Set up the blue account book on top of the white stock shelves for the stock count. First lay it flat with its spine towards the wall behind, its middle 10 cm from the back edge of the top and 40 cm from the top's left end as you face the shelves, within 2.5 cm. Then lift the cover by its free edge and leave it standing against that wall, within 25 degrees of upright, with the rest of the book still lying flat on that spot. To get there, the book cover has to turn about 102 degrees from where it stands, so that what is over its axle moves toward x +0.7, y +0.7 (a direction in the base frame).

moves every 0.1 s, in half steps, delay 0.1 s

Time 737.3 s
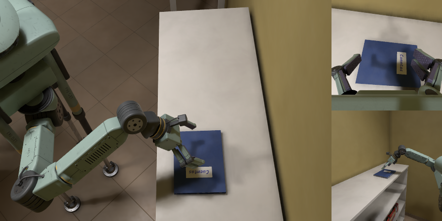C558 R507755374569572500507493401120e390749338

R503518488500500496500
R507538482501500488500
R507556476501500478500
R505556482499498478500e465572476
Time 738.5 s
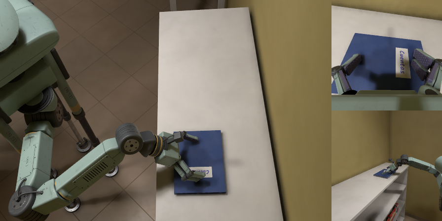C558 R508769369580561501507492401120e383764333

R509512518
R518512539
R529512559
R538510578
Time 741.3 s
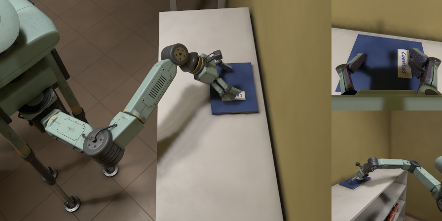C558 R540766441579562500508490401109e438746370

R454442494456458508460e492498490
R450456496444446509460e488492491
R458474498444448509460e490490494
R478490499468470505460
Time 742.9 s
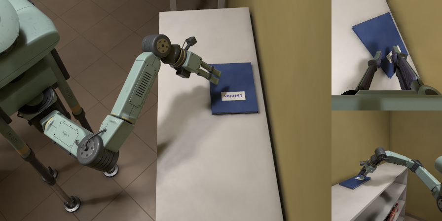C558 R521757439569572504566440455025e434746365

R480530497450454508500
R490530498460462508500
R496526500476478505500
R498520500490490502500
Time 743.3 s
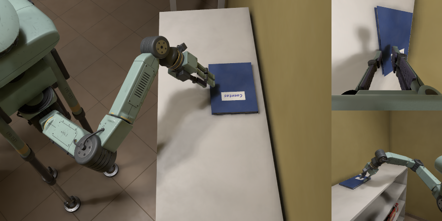C558 R517763438565576500576435497025e433744365

hold
hold
hold
R506508500
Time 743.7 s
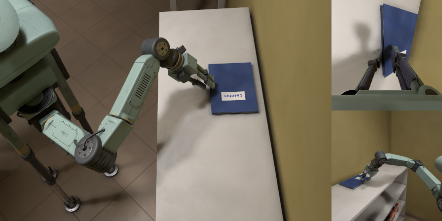C558 R517765438564577500577436500025e433745364

R512516499
R516516501
R514510501
R514504499
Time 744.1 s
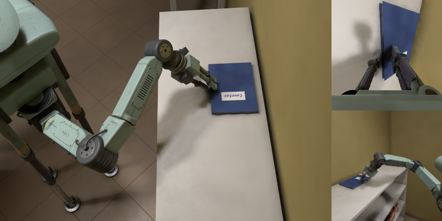C558 R520767438564577500577436500025e434746365

R514502499
R510496500
R504492500
R500482500500500496500
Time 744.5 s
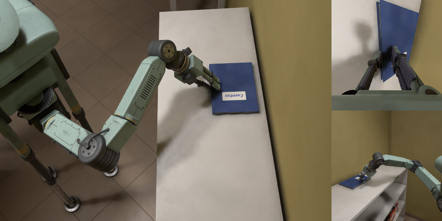C558 R522767438564577500577436500025e435746366

R500472500500500492500
R502460500499500484500
R502454500499500476500
R504458500501500476500e492504490
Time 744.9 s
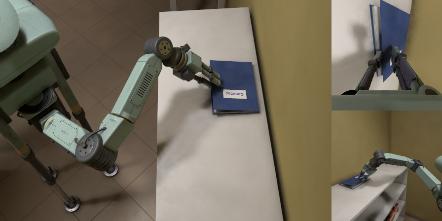C558 R522761438570571500571430500025e434744365

R506466500501500478500e502518492
R506480500499500486500e508522496
R504490502e508516500
R502496502500500498500e506510502
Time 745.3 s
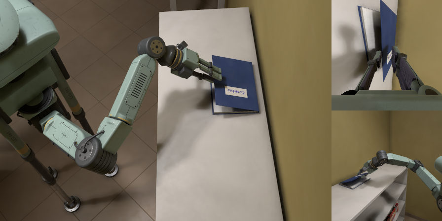C558 R523755438579562500562421500025e433746364

R502500500
hold
hold
R504494500500502494500
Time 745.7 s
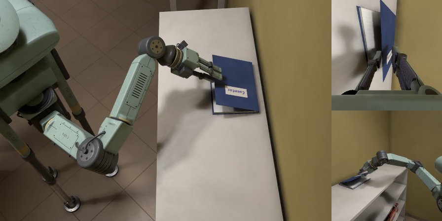C558 R523755438579561500561421500025e434747364

R508484500499502488500
R518468501501502480500
R530456501501500472500
R544450500499500468500
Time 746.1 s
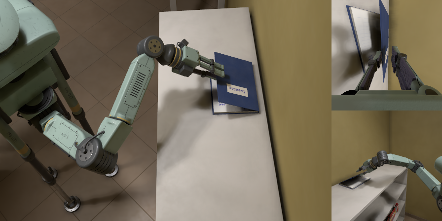C558 R526750438585553499553415499025e433747364

R554448500498500466500
R560448501500500466500
R562452499501500468500
R566460499501500474500
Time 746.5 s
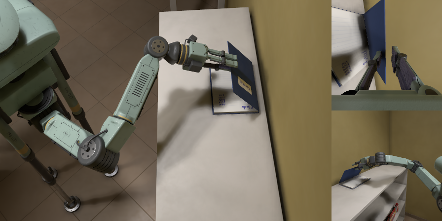C558 R537739438595532499532405499025e434747365

R568468499499500482500
R568478499499500488500
R564486499500500490500
R556494497500500490500
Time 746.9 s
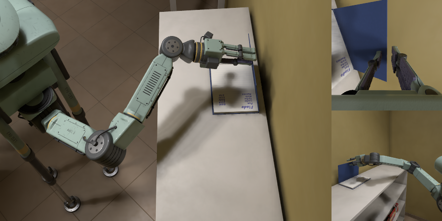C558 R551733438598520498520402500025e439748369

R548498498500500490500
R536502500
R526502501502498496500
R516502499
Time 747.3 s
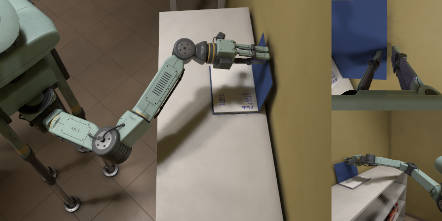C558 R560733438599515498515401500025e443751374

R510502498500500498500
hold
R502500502
hold
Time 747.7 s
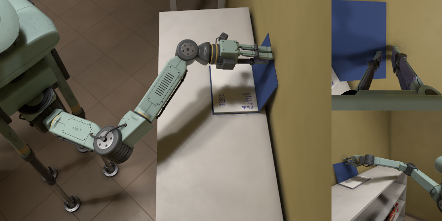C558 R562733438599514499514401500025e444752374

hold
R486500499500500502500
R468500499500500506540
R440496501500500510540
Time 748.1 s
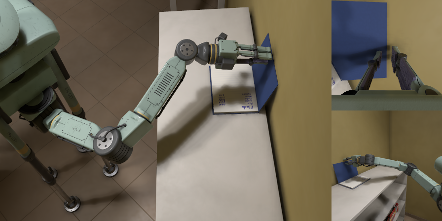C558 R561733438599515499515401500025e444751374

R416492502501500514540
R402488501501500518540
R400484501501500518540e465470474
R406480502499500518540e475480481
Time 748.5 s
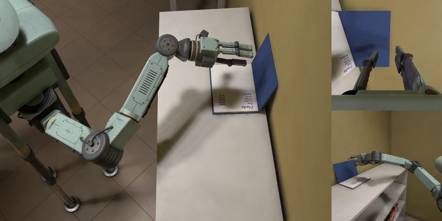C558 R543731438597525499525403499049e437747368

R418480502499500516540e492500490
R444484503501500512540e500504498
R466490500500500508540e498498500
R484494501500502504540e498494500
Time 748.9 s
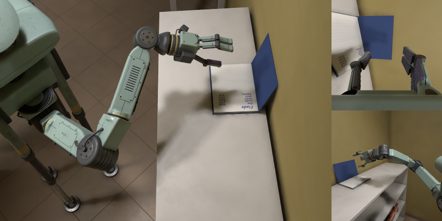C558 R528728438594534499534406499084e434745365

hold
R500500500500500500500
hold
hold
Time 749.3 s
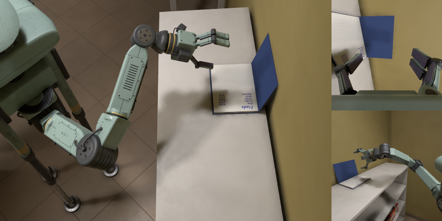C558 R527727438594534499534406499119e434744365

hold
hold
hold
hold
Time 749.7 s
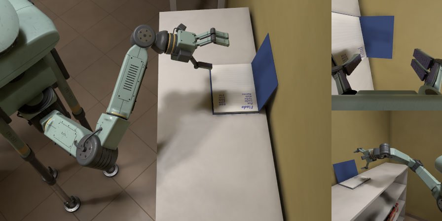C558 R527727438594534499534406499120e434745365

hold
hold
hold
hold
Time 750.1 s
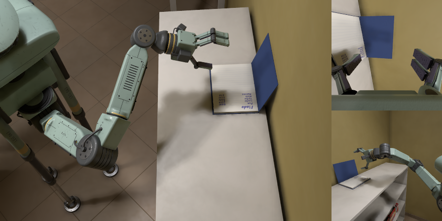C558 R527727438594534499534406499120e434745365

hold
hold
hold
hold
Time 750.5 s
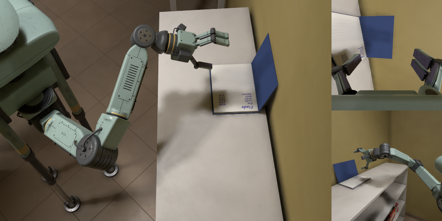C558 R527727438594534499534406499120e434745365

done
